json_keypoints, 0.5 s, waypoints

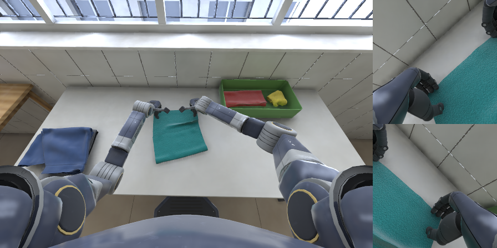R 620 -45 797, 4 1 -100, 98 21 4, 31, tips 15 24 124, 21 70 125, 4 70 125, -12 70 122, -27 72 109. L 606 173 797, 5 0 -100, -100 8 -5, 31, tips 15 -24 124, 21 -70 125, 4 -70 125, -12 -70 121, -27 -73 109. Base. Head 0 58. Camera 101 0 1487, 53 0 -85, 0 -100 0
{"right": {"points": [615.8, -45.5, 917.2, 595.5, -50.0, 796.3, 645.3, -39.5, 798.3], "thumb": [14.8, 23.7, 124.0], "index": [21.1, 69.6, 125.3], "middle": [4.0, 69.8, 125.5], "ring": [-12.5, 70.2, 121.6], "little": [-27.4, 72.3, 108.9]}, "left": {"points": [600.6, 173.0, 917.3, 580.7, 174.6, 796.2, 631.6, 170.6, 798.6], "thumb": [14.7, -23.7, 124.1], "index": [20.8, -69.7, 125.3], "middle": [3.7, -70.0, 125.3], "ring": [-12.3, -70.2, 121.2], "little": [-27.4, -72.7, 109.4]}, "base": [0.0, 0.0, 0.000], "head": [0.000, 1.011]}

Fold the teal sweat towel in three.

{"right": {"points": [611.6, -46.4, 912.8, 598.5, -49.4, 792.2, 633.6, -42.0, 793.6], "thumb": [14.7, 30.8, 124.6], "index": [21.1, 60.9, 125.4], "middle": [4.0, 60.9, 125.5], "ring": [-12.5, 61.3, 121.6], "little": [-27.5, 63.4, 109.0]}, "left": {"points": [596.1, 173.1, 913.5, 582.6, 174.1, 792.8, 619.9, 171.2, 794.4], "thumb": [14.6, -29.8, 124.1], "index": [20.8, -61.1, 125.4], "middle": [3.7, -61.2, 125.3], "ring": [-12.3, -63.1, 121.2], "little": [-27.5, -64.1, 109.4]}, "base": [0.0, -0.2, 0.000]}
